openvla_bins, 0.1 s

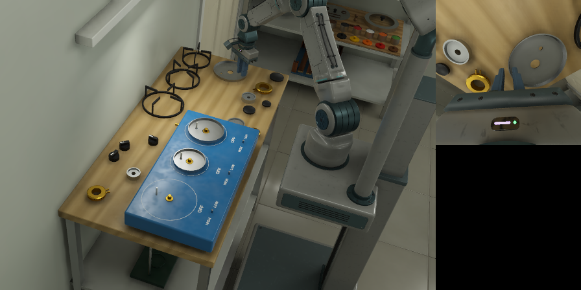R 96 -298 2161, -10 74 66, -58 -58 56, 17. Base. Camera 1246, 11 -74 -66

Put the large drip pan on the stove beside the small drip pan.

128 128 128 128 128 128 39 128 128 128
